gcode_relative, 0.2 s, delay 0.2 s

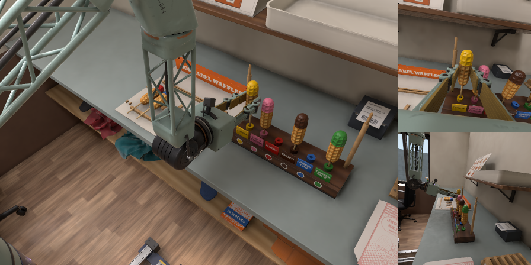R 879 -192 968, 97 0 -24, 1 -100 0, 37. Camera 252 -576 1622, 48 47 -74, 65 -76 -7

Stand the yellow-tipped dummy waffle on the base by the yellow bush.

G91 G1 X0.2 Y0.1 Z-14.6 A0.0 B0.0 C0.0 S33.1
